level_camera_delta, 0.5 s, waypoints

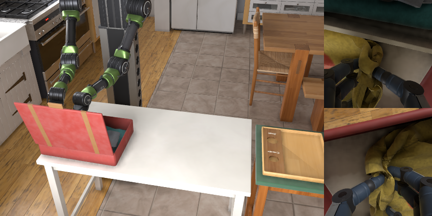R -564 1184 1500, 13 99 1, 34 -6 94, 2, tips 0 2 141, 12 22 144, -12 20 147. L -466 1186 1462, -13 99 8, -12 6 -99, 4, tips 0 -2 142, 12 -26 145, -12 -21 146. Base. Camera 1232, -1 56 83, 100 1 0

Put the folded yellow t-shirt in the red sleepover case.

R499505497501500500498t500521485i500485495m500473488 L499503497501501500496t500479485i500518494m500527489 B500500500
